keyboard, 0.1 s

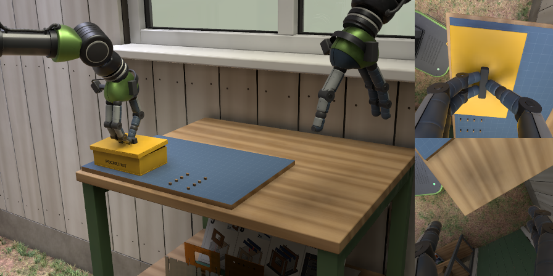R 242 248 865, 0 100 0, 87 0 49, 126, tips 0 -75 146, 12 74 147, -12 74 147. L -198 354 1138, 4 100 1, 57 -3 82, 6, tips 0 11 145, 12 -12 146, -12 -12 146. Base. Camera 1237, -1 31 95, 100 4 0

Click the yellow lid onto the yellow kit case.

L> d1 f1 j1 x6
